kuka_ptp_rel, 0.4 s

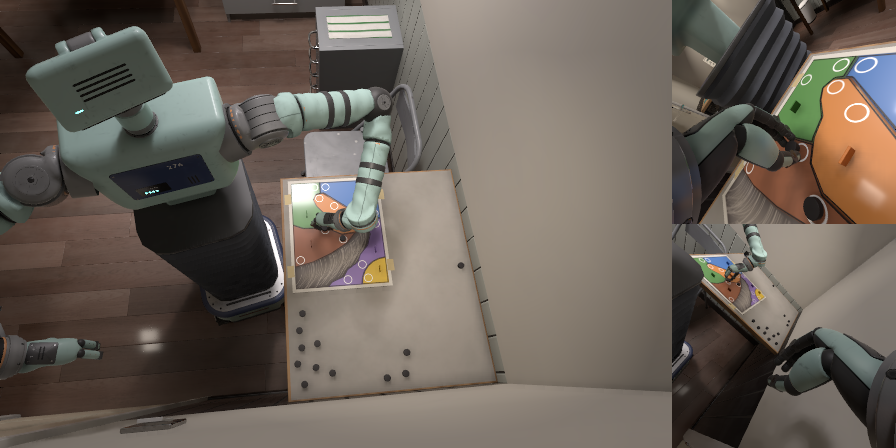R joints 65 77 -34 113 141 -91 6, 401 -197 359, 0 1 -100, 27 96 1, 15, tips 13 25 105, 18 53 105, 3 54 105. L joints -18 78 -13 120 127 -86 -79, 175 347 32, -1 -2 -100, 49 87 -2, 14, tips 13 -26 105, 20 -52 106, 6 -53 105. Torso joints 329. Base. Camera 572 207 1137, -33 15 -93, 30 95 4

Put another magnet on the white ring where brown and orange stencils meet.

R: GRIP(15.3)
L: PTP_REL {A1 0.35, A2 -1.40, A3 -1.15, A4 -1.04, A5 -1.37, A6 -0.03, A7 -0.55}
L: GRIP(10.6)
